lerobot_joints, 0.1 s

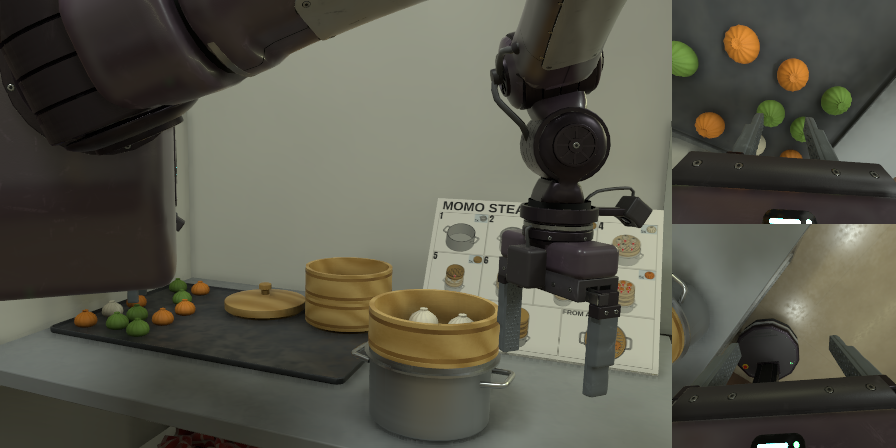R joints 113 39 -116 105 -74 14 154, 473 -176 183, 0 0 -100, 0 -100 0, 110. L joints 85 121 -106 89 -69 4 -142, 148 657 67, 1 -1 -100, -35 -94 0, 49. Torso joints 765. Base. Camera 61 -628 400, 37 92 -15, 93 -38 1
{"right_j1.pos": 113.2, "right_j2.pos": 38.9, "right_j3.pos": -116.3, "right_j4.pos": 105.1, "right_j5.pos": -74.4, "right_j6.pos": 14.4, "right_j7.pos": 153.9, "right_grip.pos": 100, "left_j1.pos": 84.9, "left_j2.pos": 121.1, "left_j3.pos": -106.3, "left_j4.pos": 89.3, "left_j5.pos": -68.8, "left_j6.pos": 3.5, "left_j7.pos": -142.0, "left_grip.pos": 45, "t1.pos": 764.7, "forward.pos": 0.0, "left.pos": 0.0, "turn_left.pos": 0.0}

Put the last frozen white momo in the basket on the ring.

{"right_j1.pos": 113.2, "right_j2.pos": 38.9, "right_j3.pos": -116.3, "right_j4.pos": 105.0, "right_j5.pos": -74.4, "right_j6.pos": 14.4, "right_j7.pos": 153.9, "right_grip.pos": 100, "left_j1.pos": 79.6, "left_j2.pos": 119.1, "left_j3.pos": -106.3, "left_j4.pos": 80.0, "left_j5.pos": -65.5, "left_j6.pos": 9.4, "left_j7.pos": -149.2, "left_grip.pos": 45, "t1.pos": 764.7, "forward.pos": 0.0, "left.pos": 0.0, "turn_left.pos": 0.0}
